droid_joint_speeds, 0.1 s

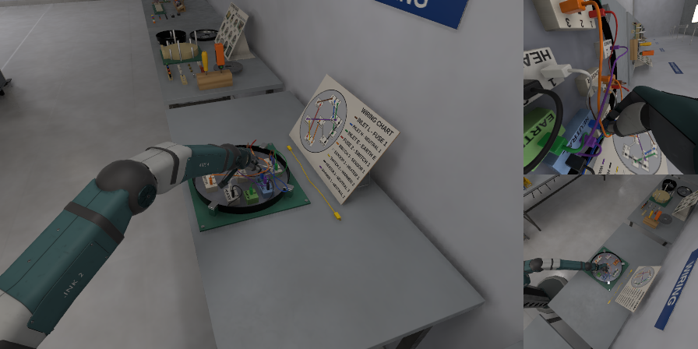R joints 35 68 53 5 -57, 718 -490 84, 8 -67 -74, 99 11 0, 0, tips 16 43 125, 19 52 126, 6 45 63. Torso joints 626. Base. Camera -104 -353 766, 75 -13 -65, -17 -99 0

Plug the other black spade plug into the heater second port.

[0.00, 0.00, 0.00, 0.00, 0.00, 1.00, 0.000, 0.000, 0.000, 0.000, 0.000, 0.000, 0.000, 0.000, 0.000, 0.000, 0.000, 0.000, 0.00]
